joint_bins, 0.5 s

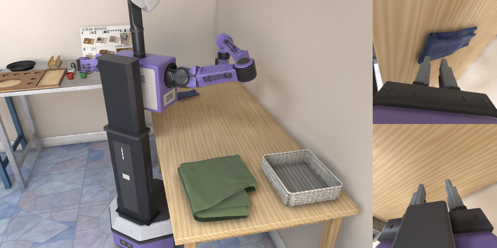R joints 157 78 39 127 -32 -118 -21, 381 -316 202, 0 0 -100, 97 26 0, 45. L joints 41 74 126 144 57 63 92, 372 107 85, 26 -58 -77, 61 -52 59, 22. Torso joints 668. Base. Camera -1122 -932 815, 76 44 -49, 49 -87 -2

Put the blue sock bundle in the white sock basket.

128 128 128 128 128 128 128 122 176 79 112 111 100 218 134 190 128 128 128 128
